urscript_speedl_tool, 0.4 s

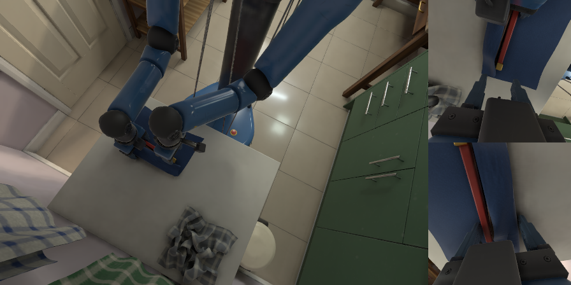R -223 726 202, 0 100 1, -49 0 -87, 74. L -84 642 158, -4 100 -7, 44 8 89, 50. Base. Camera 1521, 8 95 30, 100 -8 0

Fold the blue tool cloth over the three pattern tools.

speedl(in_tool([0.003, 0.011, 0.002, -0.01, 0.02, 0.00]), a=5) # right
rq_move(77) # right
speedl(in_tool([0.000, 0.000, 0.000, 0.00, 0.00, 0.00]), a=5) # left
rq_move(119) # left
set_base([0.000, 0.000, 0.000])
